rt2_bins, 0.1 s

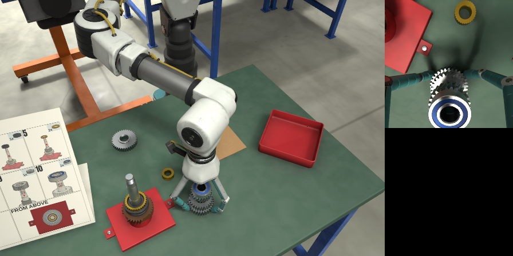R 758 -303 15, 0 0 -100, 1 100 0, 61, tips 0 -36 199, 32 19 199, -33 19 199. Base. Camera 1122 -508 765, -59 30 -75, 46 89 -1

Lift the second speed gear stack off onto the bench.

0 128 128 127 128 128 128 187 128 121 130 139 134 132 117 134 132 128 128 128
